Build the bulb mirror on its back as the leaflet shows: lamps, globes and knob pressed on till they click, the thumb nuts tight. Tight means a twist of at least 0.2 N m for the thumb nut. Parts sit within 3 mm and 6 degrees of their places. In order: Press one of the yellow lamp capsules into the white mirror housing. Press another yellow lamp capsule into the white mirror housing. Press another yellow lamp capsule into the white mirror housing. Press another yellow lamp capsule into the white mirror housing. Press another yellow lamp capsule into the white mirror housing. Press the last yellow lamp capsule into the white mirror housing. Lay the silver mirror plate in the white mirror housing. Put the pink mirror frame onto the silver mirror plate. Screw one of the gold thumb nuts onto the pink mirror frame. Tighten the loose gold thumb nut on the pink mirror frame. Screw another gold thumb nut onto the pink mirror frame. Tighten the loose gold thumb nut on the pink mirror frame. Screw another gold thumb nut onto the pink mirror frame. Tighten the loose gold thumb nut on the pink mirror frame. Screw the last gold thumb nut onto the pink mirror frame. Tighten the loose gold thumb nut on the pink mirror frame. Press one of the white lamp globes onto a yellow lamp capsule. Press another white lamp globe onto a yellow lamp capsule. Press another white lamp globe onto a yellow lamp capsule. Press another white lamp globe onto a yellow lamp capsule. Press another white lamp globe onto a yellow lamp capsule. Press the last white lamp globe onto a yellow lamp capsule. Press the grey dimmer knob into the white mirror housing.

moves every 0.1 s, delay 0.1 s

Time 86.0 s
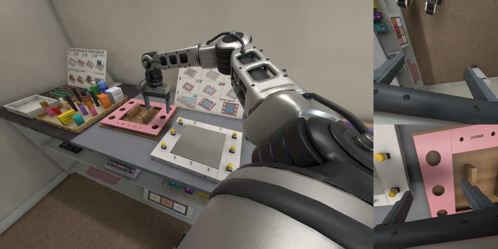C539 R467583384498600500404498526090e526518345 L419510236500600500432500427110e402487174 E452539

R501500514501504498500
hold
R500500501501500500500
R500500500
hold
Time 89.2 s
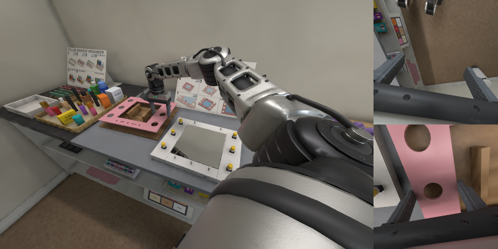C539 R468592388501600500404501529077e525521345 L419510236500600500432500427110e403487174 E452539

R525490463500494501500
R530499456500493501500
R529499455500493501500
R529499456499493501500
R530499456499493501500
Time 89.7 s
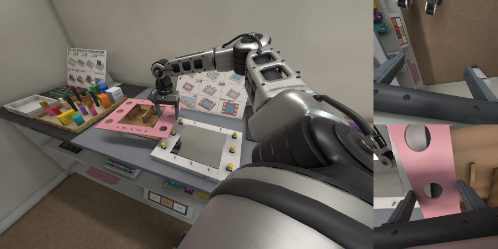C539 R481588368501600501402501518077e549517344 L419510236500600500432500427110e402487174 E452539

R530500456499493501500
R530500456500493501500
R529500457500493501500
R527499460499494501500
R521499469499495501500
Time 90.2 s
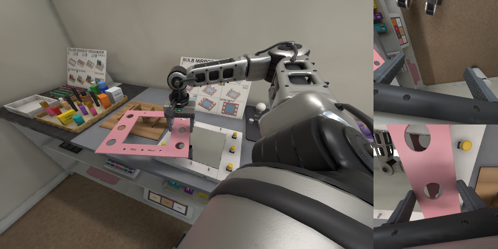C539 R497588344501600501400501505077e569524338 L419510236500600500432500427110e402488174 E452539

R514499479500497501500
R506500490
hold
R500499500499500501500
hold
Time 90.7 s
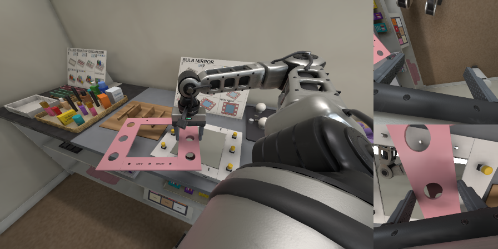C539 R502588337501600500400501502077e573526336 L419510236500600500432500427110e402487174 E452539

R499499500500500502500
R499499500
R500499499500500502500 B500500499
B500500491
R499499500 B500500476
